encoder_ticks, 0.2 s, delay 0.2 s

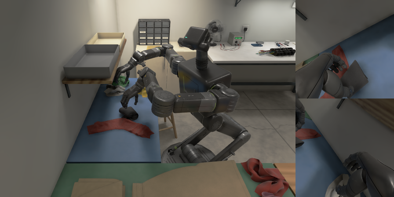R joints 100 107 -85 131 -103 39 -160, 430 -394 917, 34 7 -94, 92 19 34, 55, tips 15 12 125, 21 82 125, 4 82 125, -12 82 122, -28 84 109. L joints 106 -5 -89 99 57 -97 99, 444 -146 885, 5 0 -100, -100 4 -5, 52, tips 15 -13 124, 21 -80 125, 4 -80 125, -13 -80 121, -27 -83 110. Torso joints 172. Base. Camera 702 760 1538, -32 -77 -55, -92 39 0
3187,3262,1086,3533,871,2489,224,55,15,12,125,21,82,125,4,82,125,-12,82,122,-28,84,109,3258,1990,1036,3171,2696,943,3175,52,15,-13,124,21,-80,125,4,-80,125,-13,-80,121,-27,-83,110,172,0,0,2048

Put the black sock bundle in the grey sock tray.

3177,3196,1110,3564,815,2568,328,62,15,8,125,21,86,125,4,85,125,-13,85,122,-28,86,109,3254,2120,1044,3299,2691,1014,3076,49,15,-14,124,21,-80,125,4,-79,125,-13,-80,121,-27,-83,109,172,0,0,2048
